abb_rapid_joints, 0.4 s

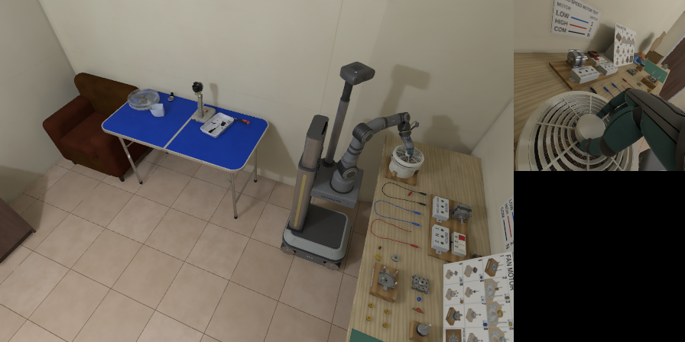R joints -34 -1 18 101 -41 87 134, 378 194 161, 32 11 -94, 32 -95 0, 25, tips 11 12 105, 12 61 105, 6 38 52. Torso joints 397. Base. Camera -9 -1300 1421, -24 61 -75, 93 37 0
MoveAbsJ [-33.7,-0.5,17.8,101.5,-40.5,87.3,134.1], vmax, fine, tool0;
g_MoveTo 25.0;
Set_thumb [11.5,12.1,104.6];
Set_index [11.9,61.4,105.1];
Set_middle [5.7,38.0,52.2];
Set_torso [397.2];
Set_base [0.0,0.0,0.0];

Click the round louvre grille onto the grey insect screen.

MoveAbsJ [-33.4,-2.5,17.4,104.2,-40.3,84.5,135.0], vmax, fine, tool0;
g_MoveTo 9.7;
Set_thumb [13.7,41.0,97.6];
Set_index [16.1,34.5,96.2];
Set_middle [5.7,37.5,52.9];
Set_base [0.0,0.1,0.0];
